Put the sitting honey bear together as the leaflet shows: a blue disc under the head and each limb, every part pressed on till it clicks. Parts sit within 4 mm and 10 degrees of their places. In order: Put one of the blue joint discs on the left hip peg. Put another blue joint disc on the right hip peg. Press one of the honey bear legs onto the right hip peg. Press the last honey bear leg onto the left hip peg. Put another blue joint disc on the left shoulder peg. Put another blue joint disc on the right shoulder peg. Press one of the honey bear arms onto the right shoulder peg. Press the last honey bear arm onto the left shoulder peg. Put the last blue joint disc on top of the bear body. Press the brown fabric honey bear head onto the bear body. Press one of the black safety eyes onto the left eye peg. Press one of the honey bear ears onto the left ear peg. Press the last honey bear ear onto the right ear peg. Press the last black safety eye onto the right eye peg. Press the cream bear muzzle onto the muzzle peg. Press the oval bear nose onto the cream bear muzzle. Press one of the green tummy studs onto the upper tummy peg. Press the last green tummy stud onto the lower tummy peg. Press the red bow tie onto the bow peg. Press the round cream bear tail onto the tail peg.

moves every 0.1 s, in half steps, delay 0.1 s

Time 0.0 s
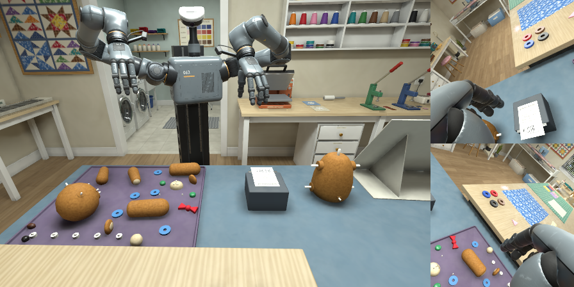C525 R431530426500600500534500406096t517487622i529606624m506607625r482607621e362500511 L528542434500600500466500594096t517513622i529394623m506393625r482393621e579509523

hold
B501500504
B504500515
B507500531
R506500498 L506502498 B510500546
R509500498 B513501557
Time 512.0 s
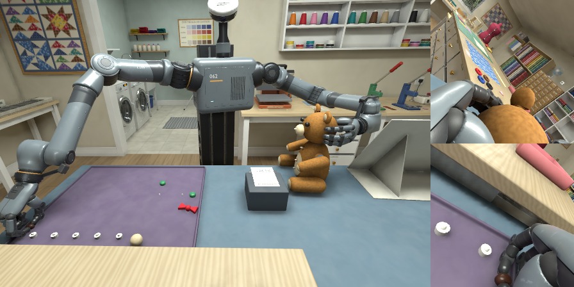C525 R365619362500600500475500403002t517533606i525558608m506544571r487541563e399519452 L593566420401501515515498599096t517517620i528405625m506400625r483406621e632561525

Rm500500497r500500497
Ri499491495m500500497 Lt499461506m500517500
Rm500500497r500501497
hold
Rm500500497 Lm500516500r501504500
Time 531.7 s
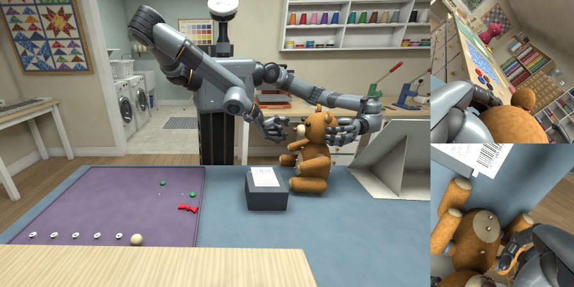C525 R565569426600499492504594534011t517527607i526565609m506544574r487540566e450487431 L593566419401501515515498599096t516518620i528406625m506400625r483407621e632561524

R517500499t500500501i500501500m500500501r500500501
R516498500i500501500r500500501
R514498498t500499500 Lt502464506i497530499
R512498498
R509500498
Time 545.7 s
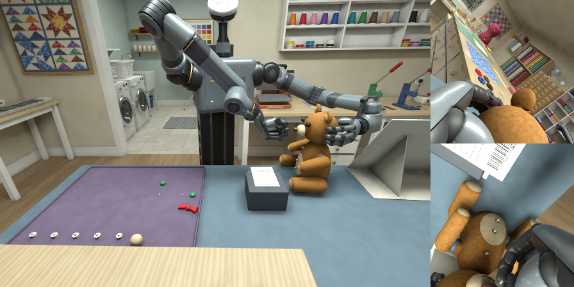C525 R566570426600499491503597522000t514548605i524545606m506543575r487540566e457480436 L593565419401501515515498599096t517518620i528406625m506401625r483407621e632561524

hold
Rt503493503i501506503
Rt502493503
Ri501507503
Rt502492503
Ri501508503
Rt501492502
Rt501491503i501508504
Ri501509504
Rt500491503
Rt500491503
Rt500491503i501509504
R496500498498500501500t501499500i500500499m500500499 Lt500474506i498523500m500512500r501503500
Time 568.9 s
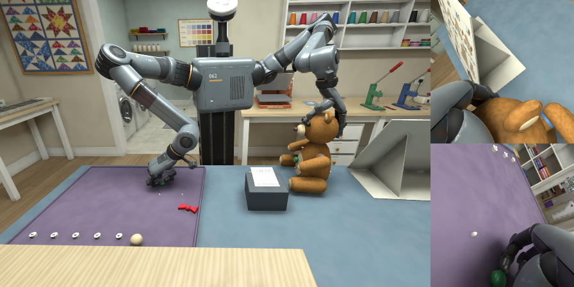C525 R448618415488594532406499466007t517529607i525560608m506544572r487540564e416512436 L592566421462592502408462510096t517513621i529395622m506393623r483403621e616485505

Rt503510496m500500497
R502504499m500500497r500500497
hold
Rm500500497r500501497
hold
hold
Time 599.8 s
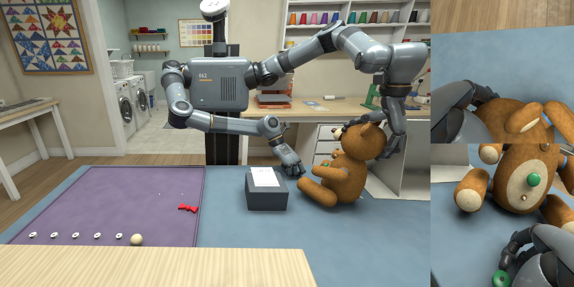C525 R577620433521597515540505409012t518526608i526565609m506544575r487540566e466561448 L608565390463582544445443561096t518513621i529394622m506392623r483403621e614494474

Rt500503500i500496500
Ri500495500
R500502500t500501499i500499499
Rt500503499i500497498m500500497r500501498 Lt502454501i496541502m500527501r501507500
Rt500506498i499495497r500500497
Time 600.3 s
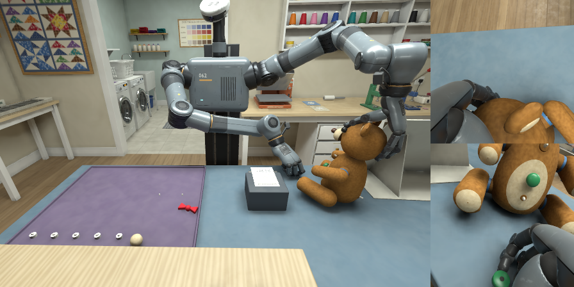C525 R577620433521597515540505409009t518527608i525561609m506544575r487540566e466561448 L608565390463582544445443561096t518513621i529394622m506392623r483403621e614494474

Rt500505499i500496498m500500497
Ri500495498m500500497r500500497
Rt501502499i500497498m500500497r500500497
Rt501500500i500499500m500500497
Rm500500497r500500497
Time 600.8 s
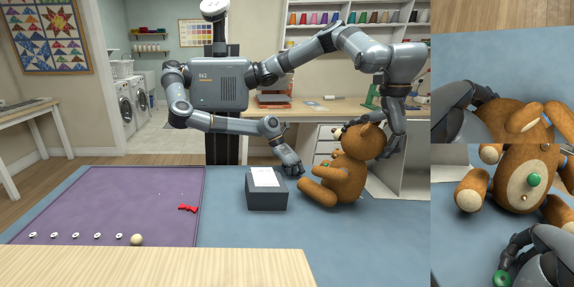C525 R577620433521597515540505409007t517529607i525561608m506544570r487540562e466561448 L608565390463582544445443561096t519513621i529395622m506393623r483403621e614494474

R500502500i500498499m500500497r500501498
Rt500501499i500497498r500501498
Rt500502499i500496498m500501498r500501498 Lt500454501
Ri500497499m500501498r500501498
Rt499500500i500498500r500501499
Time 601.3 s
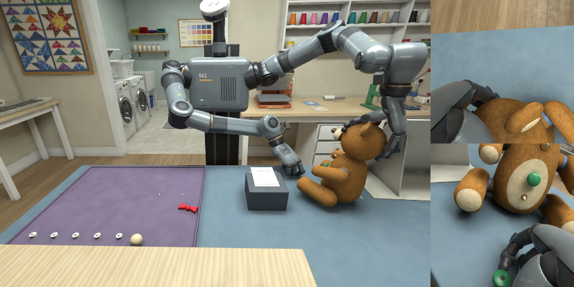C525 R577620433521597515540505409008t518528607i525562608m506544566r487542558e466561448 L608565390463582544445443561096t519513621i529395622m506393624r483403621e614494474

Rt500501500i500497499
hold
Rt501503499i500496498
Ri500495498m500500499r500500499
Rt501504499
Ri500494498
R500494500t500506499i499493498r500501500e502490496
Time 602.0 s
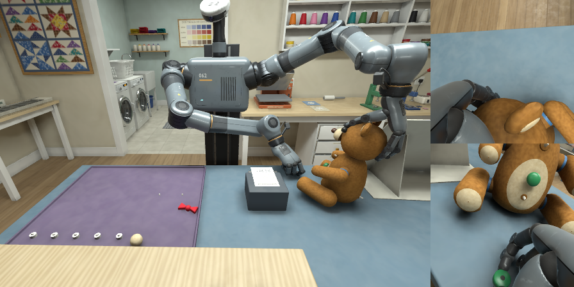C525 R577620433521597515540505409008t518529607i525562608m506545564r487542557e466561448 L608565390463582544445443561096t518513621i529395622m506393624r483403621e614494474

R499484498e501470486
R489476496498500504500t501504499i500495498e494462481
R471472493495500507500t502502499i500497499e483472483 Lt499454501r501508501
R449470493492502509500m500500501r500499501e466472482
R428470490489502515500m500500502
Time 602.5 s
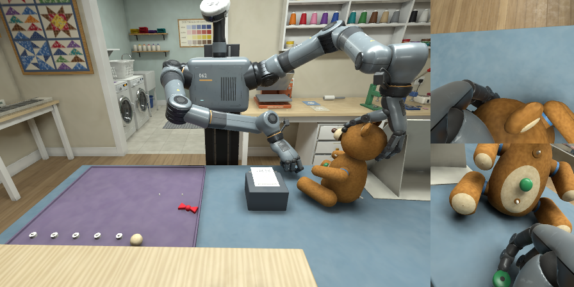C525 R574615432519597513540505408008t517528608i525561609m506545564r486543557e464555445 L609565390463582544445443561096t518513621i529395623m506393624r483403621e614494474

R417472489487500519500t501503499i500496498
R413476490488500520500t500504498i499495497m500499500 Lr501507500
R411482491487502522500t500505498i499494497m500500499r500500499e453464488
R410488493487502524500t501506498m500500498
R410494495488502526500i499493497r500501499
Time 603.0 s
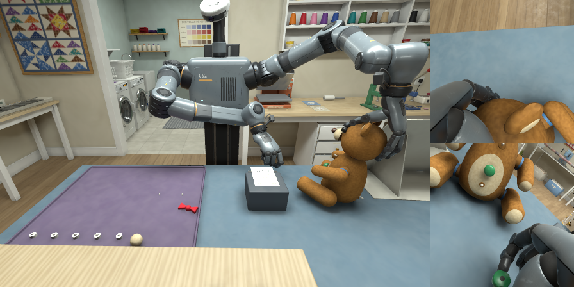C525 R551608429503600501538500408008t517529607i525561609m506544565r487542558e450546440 L608565390463582544445443561096t517513621i529395623m506393624r483403621e614494474

R408496497489504527500
R408498497489504527500e462472498
R410498495489504527500e465466499
R410498493489506527500e469470500
R412500489488506529500e470474502
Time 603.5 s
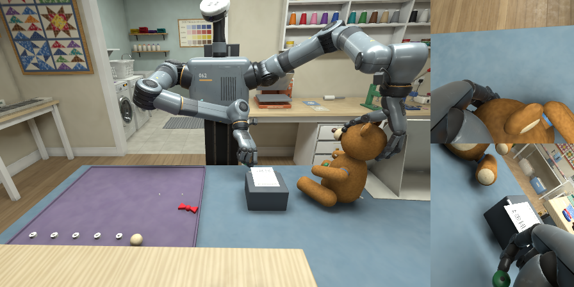C525 R525607428479597491535499406008t517529608i525561609m506545563r486543557e438538440 L608565390463582544445443561096t517513621i529395623m506393624r483403621e614494474

R412500483487508532500e473476502
R412502477489510533500e483476501
R413502474489510533500
R413502474489510533500
R414504473489510533500
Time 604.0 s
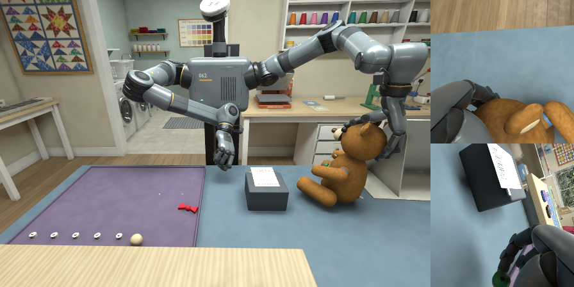C525 R499607423452586483529497404008t517529608i525561609m506545563r486543557e431532441 L609565390463582544445443561096t517513621i529395623m506393624r483403621e614494474

R414506473487510532500e487486503 Lt502454501r501508501
R416510472489510530500t502505498i500495497e491484502
R421514472492510528500i500495498
R427516473494510526500t501502499i500497499
R435520476495510522500m500500501r500499501
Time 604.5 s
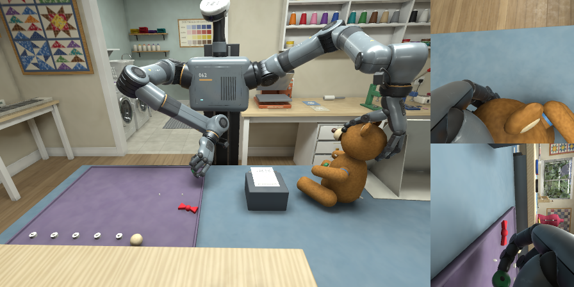C525 R475608416428567481521495402008t517529608i525561609m506545563r486543557e427528442 L609565390463582544445443561096t518513621i529395623m506393624r483403621e614494474

R455524484497506515500m500500502r500499502
R479526491496502508500
R496520498 L502502499
hold
hold
